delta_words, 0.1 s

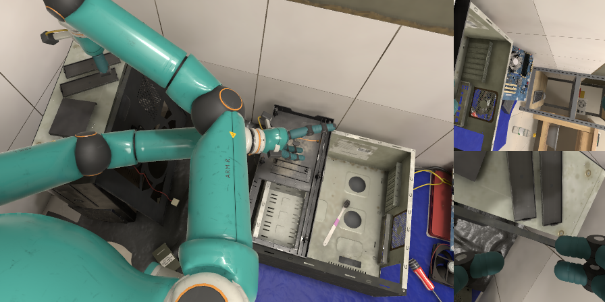R -284 607 516, -14 93 33, -32 -36 88, 39, tips 0 -29 129, 12 28 130, -12 27 131. L 219 775 374, 94 31 14, 30 -95 5, 126, tips 0 75 145, 12 -74 146, -12 -74 147. Camera 1163, 0 91 41, 100 0 0

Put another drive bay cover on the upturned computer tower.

done
